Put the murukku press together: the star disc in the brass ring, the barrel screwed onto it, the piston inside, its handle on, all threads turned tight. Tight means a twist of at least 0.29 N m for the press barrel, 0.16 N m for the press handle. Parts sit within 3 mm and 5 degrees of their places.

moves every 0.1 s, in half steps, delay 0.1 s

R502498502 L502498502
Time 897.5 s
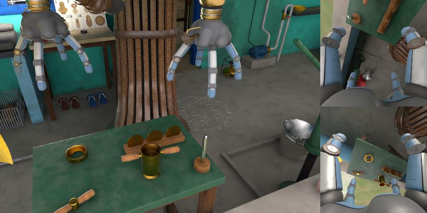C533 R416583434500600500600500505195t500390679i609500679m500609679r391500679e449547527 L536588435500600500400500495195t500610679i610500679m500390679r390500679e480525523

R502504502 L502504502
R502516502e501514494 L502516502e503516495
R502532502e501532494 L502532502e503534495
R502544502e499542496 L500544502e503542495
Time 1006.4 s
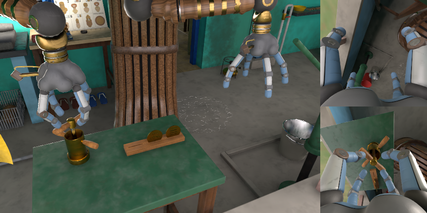C533 R432608406500600499561500579070t500455678i545500679m501544678r455500679e351523470 L589606461507599488400506494195t500610679i610500679m500390679r390500679e481543484

R501514504502604500500t500501501e521556525
R501516504500604500500e523554524
R501516504500604500500t500502501m500501502e527556527
R501516504502604500500e531558527
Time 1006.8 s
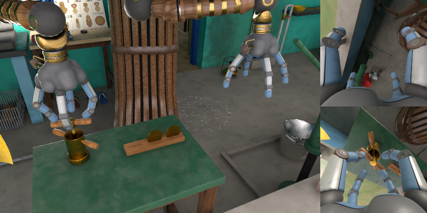C533 R432608406500600499599500513070t500455679i545500679m500545679r455500679e354534476 L589606461507599488400506494195t500610679i610500679m500390679r390500679e481543484

R501516504502606500500e535558528
R501516504500606500500e539558529
R501516504500604500500e541558530
R501516504502604500500e545556529
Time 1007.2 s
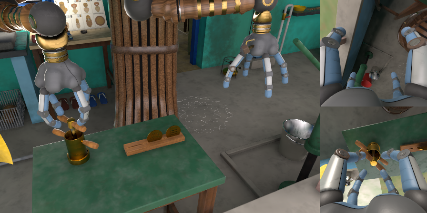C533 R432608406500600499579500439069t500456679i545500679m500545679r455500679e360546482 L589606461507599488400506494195t500610679i610500679m500390679r390500679e481543484

R502516502502604500500e547554527
R502516502500606500500t500499500e549550527
R501516504500606502500m501500500e551548528
R501516504502604502500e554544526
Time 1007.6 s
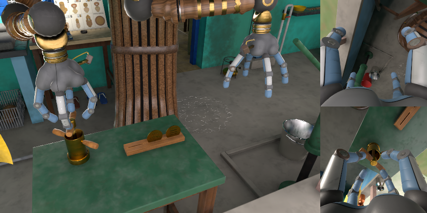C533 R432608406500600500513500401069t500456679i545500679m500545679r455500679e369557487 L589606461507599488400506494195t500610679i610500679m500390679r390500679e481543484

R501516504502604500500e554542524
R501516504500604500500e552538524
R501516504500604502500e552534522
R501516504502606502500e551530520
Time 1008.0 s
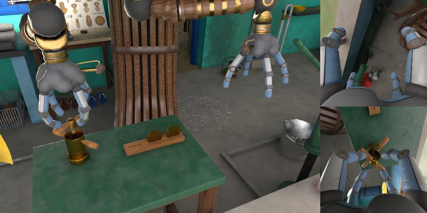C533 R432608406500600500439500421070t500455679i545500679m501545678r455500679e380565492 L589606461507599488400506494195t500610679i610500679m500390679r390500679e481543484

R501516504502606500500m499500502e549526517
R501516504500592500500e542522515
R501516506500552500500
hold
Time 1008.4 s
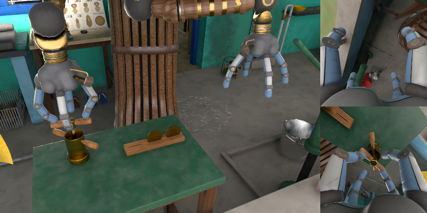C533 R432608406500600500402500478070t500455679i545500679m500545679r455500679e390570496 L589606461507599488400506494195t500610679i610500679m500390679r390500679e481543484

R501516504502504500500
hold
Rt500500501m499501501
R501508504
R502488502
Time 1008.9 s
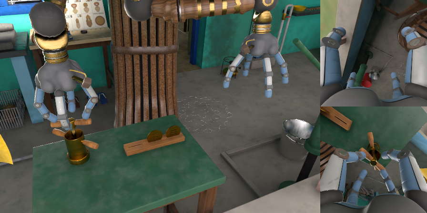C533 R432608406500600500402500481069t500455679i545500679m500545679r455500679e391571496 L589606461507599488400506494195t500610679i610500679m500390679r390500679e481543484

R502474500500488500500m499501501e486486480
R500476500500448500500e468476478
R500490502500414500500t500500499m500499499e460472479
R499498504500402500500e455472480
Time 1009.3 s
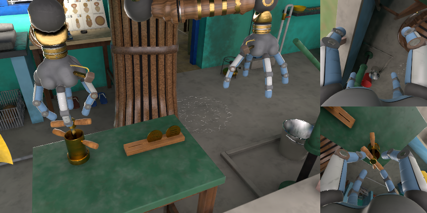C533 R432605405500600500407500464071t500455680i545500679m499546680r455500679e387569493 L589606461507599488400506494195t500610679i610500679m500390679r390500679e481543484

R500500502500398500500
R500500502502398500500
R500500500502400498500e452460475
R502498502500398498500
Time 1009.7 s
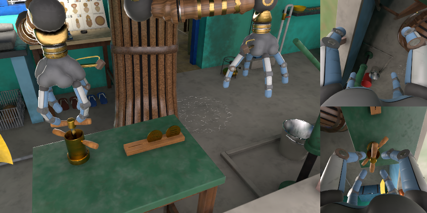C533 R432605406499600500459500409069t500455679i545500679m500545679r455500679e377563490 L589606461507599488400506494195t500610679i610500679m500390679r390500679e481543484

R502498502500398500500e453456473
R502500502500400500500
R500498502500400498500
R502498502500398498500e461450471
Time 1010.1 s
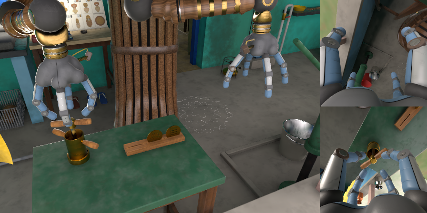C533 R432605406499600500535500406069t500455679i545500679m500545679r455500678e367553485 L589606461507599488400506494195t500610679i610500679m500390679r390500679e481543484

R502500500500398500500
R502500500500400500500
R502498502502400500500
R502498502500398500500e474444470
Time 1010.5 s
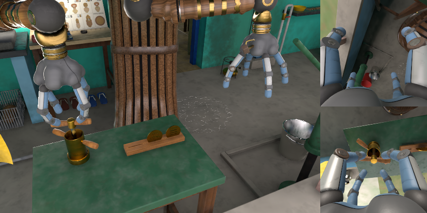C533 R432606406500600499591500459070t500455679i545500679m500545679r455500679e358543479 L589606461507599488400506494195t500610679i610500679m500390679r390500679e481543484

R502498502500398500500
R500498502500398500500
R502500502500398498500
R502500502500400498500
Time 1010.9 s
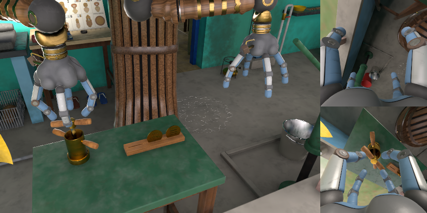C533 R432606406500600499593501536070t500455679i545500679m500545679r455500679e353531473 L589606461507599488400506494195t500610679i610500679m500390679r390500679e481543484

R502498502500400500500
R502498502500400500500e494450472
R502498502500402500500
R502498502500404500500
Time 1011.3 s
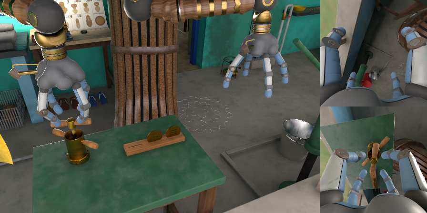C533 R432606406500600500541500591070t500455679i545500679m500545679r455500679e350520468 L589606461507599488400506494195t500610679i610500679m500390679r390500679e481543484

R502502502500410500500
R501514504500446500500
R502526509500490500500
R503520507500540498500
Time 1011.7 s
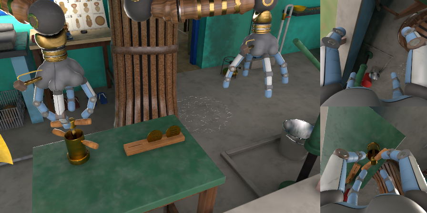C533 R432608406500600500481500598070t500455679i545500679m500545679r455500679e350514465 L589606461507599488400506494195t500610679i610500679m500390679r390500679e481543484

R501514504500580498500r500500501e507540516
R501514504500596500500
R501514504500600500500
R502514502500602500500i500501502r500501502
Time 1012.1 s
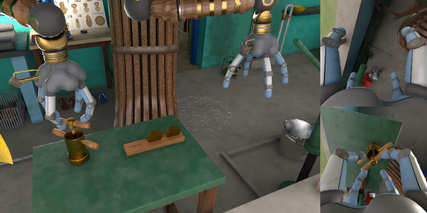C533 R432609406500600500529500596070t500455679i545499678m500545679r455500678e350520468 L589606461507599488400506494195t500610679i610500679m500390679r390500679e481543484

R501514504500604500500
R501514504500604500500
R501516504500604500500i500501502e523554526
R502516502500604500500i500502502e525552524
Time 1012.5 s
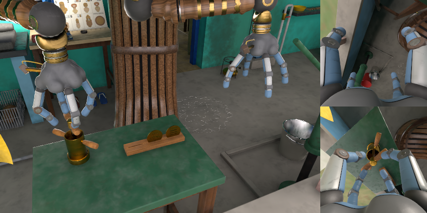C533 R432608406500600499588500548070t500455679i544499678m500545679r455501679e353532474 L589606461507599488400506494195t500610679i610500679m500390679r390500679e481543484

R502516502500604500500r500499501
R502516502500606500500
R502516502500606500500
R501516504500604500500i501501501e539554527
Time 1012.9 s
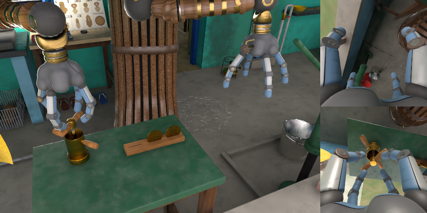C533 R432608406500600500596500472070t500455679i544500679m500545679r455500679e358543480 L589606461507599488400506494195t500610679i610500679m500390679r390500679e481543484

R501516504500604502500r500500501e539550525
R501516504502604502500e545552527
R501516504502604500500e549552527
R502516502500606500500e551548528
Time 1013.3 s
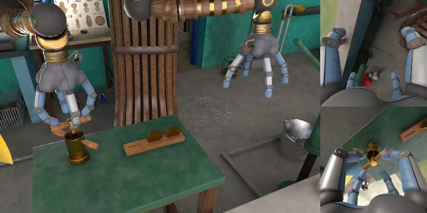C533 R432608406500600500548500412070t500455679i544501679m500545679r455500679e366554485 L589606461507599488400506494195t500610679i610500679m500390679r390500679e481543484

R501516504500606500500i501499501r500499501e553546528
R501516504500604500500e554542526
R501516504502604500500e554540524
R501516504502604500500e552536522
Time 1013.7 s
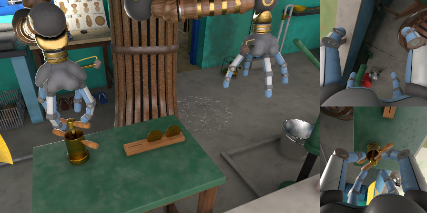C533 R432608406500600500472500404070t500455679i545501679m500545679r456500679e377563491 L589606461507599488400506494195t500610679i610500679m500390679r390500679e481543484

R501516504500604500500e551532522
R501516504500606500500i501499502e551528522
R501516504500602500500e547524519
R501516506502570502500
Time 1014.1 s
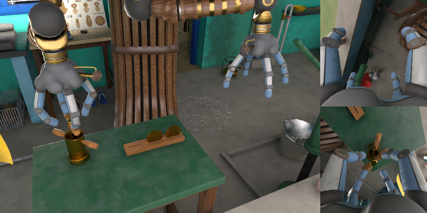C533 R432609406500600500412500452070t500455679i545500679m500545679r456500679e387569495 L589606461507599488400506494195t500610679i610500679m500390679r390500679e481543484

R501516506502528502500
hold
Rr498498501
R501514504
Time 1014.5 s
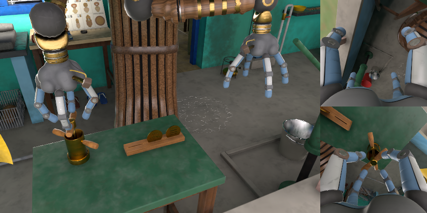C533 R432608406500600499402500481070t500455679i545500679m500545679r456501679e391571496 L589606461507599488400506494195t500610679i610500679m500390679r390500679e481543484

R502498502i500500501
R502476500502500500500e490488481
R500474498500466500500r499500500e475480476
R500486502500424500500i499500499r500501499e462474477
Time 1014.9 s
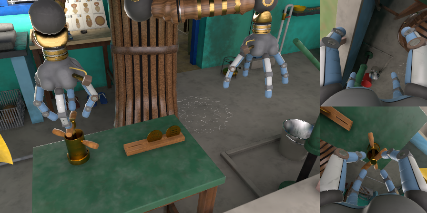C533 R433607406500600500402500481070t500455679i546500680m500545679r455499680e390570495 L589606461507599488400506494195t500610679i610500679m500390679r390500679e481543484

R499496504502402500500r501501499e455472480
R499498504502398500500
R500500502500398498500e454468477
R502500500500398498500
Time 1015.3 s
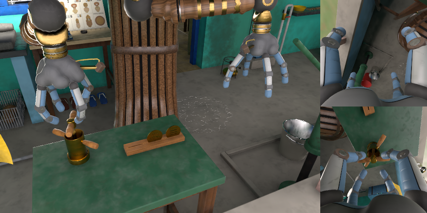C533 R432605406499600500444500417070t500455679i544500679m500545679r455500679e381565491 L589606461507599488400506494195t500610679i610500679m500390679r390500679e481543484

R500498502500398500500e453460473
R502498502500396500500
R502500502502396498500e455454471
R502500502502398498500
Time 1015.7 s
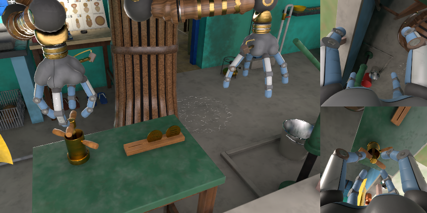C533 R432605406499600500521500402070t500455679i544500679m500545679r455500679e370557487 L589606461507599488400506494195t500610679i610500679m500390679r390500679e481543484

R500498502500398500500e459450472
R502498502500398500500
R502498502500398500500
R502500502500398498500e470448471
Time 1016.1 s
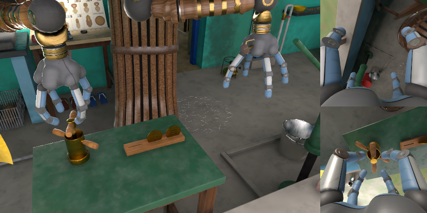C533 R432606406499600500584500446070t500455679i544500679m500545679r455500679e361546481 L589606461507599488400506494195t500610679i610500679m500390679r390500679e481543484

R502500502500398498500
R502498500500398500500
R502498502500398500500
R502498502500398500500
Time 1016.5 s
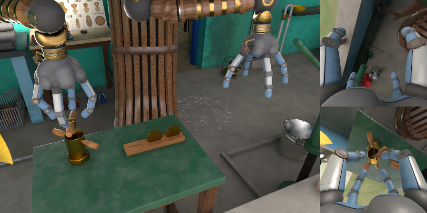C533 R432606406500600500598500522070t500455679i544500679m500545679r455500679e354535475 L589606461507599488400506494195t500610679i610500679m500390679r390500679e481543484

R502500502500398500500e488448473
R502500502500400500500
R502498502500402500500
R502498502500404498500
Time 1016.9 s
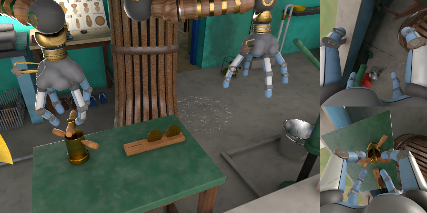C533 R432606406500600500554500584070t500455679i544500679m500545679r455500679e351524470 L589606461507599488400506494195t500610679i610500679m500390679r390500679e481543484

R502498502500404498500
R502498502500402500500e499456475
R502508502500424500500
R501522506500466500500
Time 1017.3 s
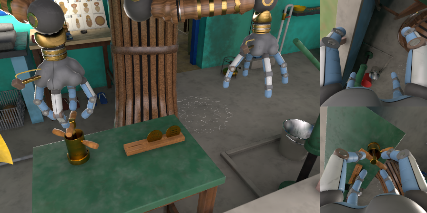C533 R432607406500600500483500599070t500455679i544500679m500545679r455500679e349514466 L589606461507599488400506494195t500610679i610500679m500390679r390500679e481543484

R503524507500516500500
R501516506500562500500
R501514504500590500500
R501514504502598500500
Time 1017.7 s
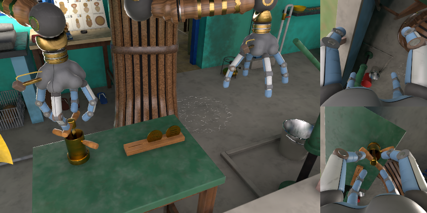C533 R432609406501600499505501600070t500454678i544500679m500544678r455500679e350516467 L589606461507599488400506494195t500610679i610500679m500390679r390500679e481543484

R501514504502600500500t500501501m500501502e514548520
R501514504502600500500
R501514504502598500500
R501516504502598500500t500501501m501502502
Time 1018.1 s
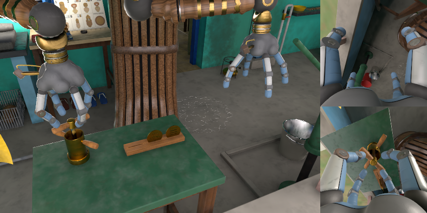C533 R432609406500600499572500570069t500455679i544500679m500544678r455500679e351526471 L589606461507599488400506494195t500610679i610500679m500390679r390500679e481543484

R501516504502600500500
R501516504502600500500e525554524
R501516504500598500500t500501500e525552524
R501516504500598500500e531556527
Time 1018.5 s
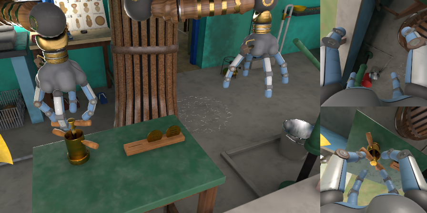C533 R432609406500600499600500503069t500455679i544500679m500544679r455500679e355537477 L589606461507599488400506494195t500610679i610500679m500390679r390500679e481543484

R501516504500600498500e535556528
R503516505500600498500
R503518507502586500500
R503520507502560500500
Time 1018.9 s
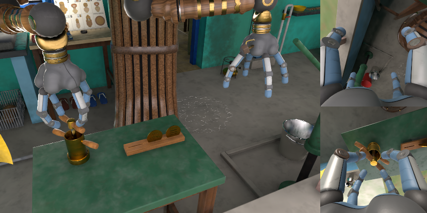C533 R432609406500600499576500435069t500456679i544500679m499545679r455500679e361548483 L589606461507599488400506494195t500610679i610500679m500390679r390500679e481543484

R501522506500544500500
R501526504500538500500
R503526505502550500500t500499501m502501502e526526514
R503526505502576500500e536536520
